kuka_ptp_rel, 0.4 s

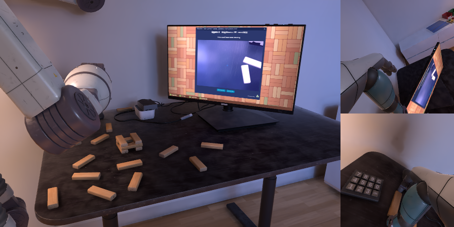R joints 33 19 -68 104 36 -60 -8, 400 187 20, 0 -1 -100, 24 97 -1, 50, tips 22 10 153, 21 106 155, 9 55 93. L joints 81 13 -38 83 32 -106 36, 814 33 599, 0 0 -100, -100 0 0, 119, tips 21 14 152, 30 -130 154, 6 -130 154. Torso joints 567. Camera 142 -918 424, 47 82 -32, 86 -50 -1

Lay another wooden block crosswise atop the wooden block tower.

R: GRIP(31.3)
R: SET_thumb({thumb_x 0.2, thumb_y 7.5, thumb_z 0.0})
R: SET_index({index_x 0.7, index_y -6.7, index_z -0.1})
R: SET_middle({middle_x 0.0, middle_y -0.5, middle_z -3.6})
